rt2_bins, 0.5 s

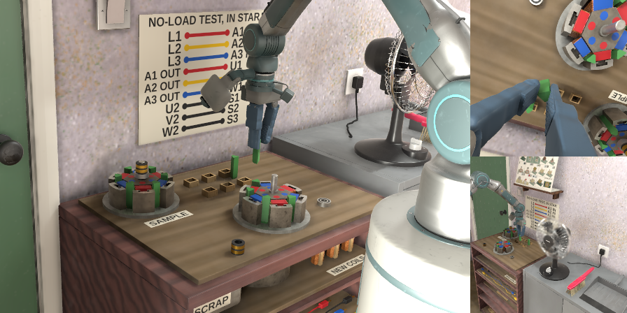R 601 -226 139, 1 0 -100, 10 99 0, 16. Camera -204 929 604, 56 -75 -34, -79 -61 6

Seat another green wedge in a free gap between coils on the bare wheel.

0 107 135 127 128 129 202 255
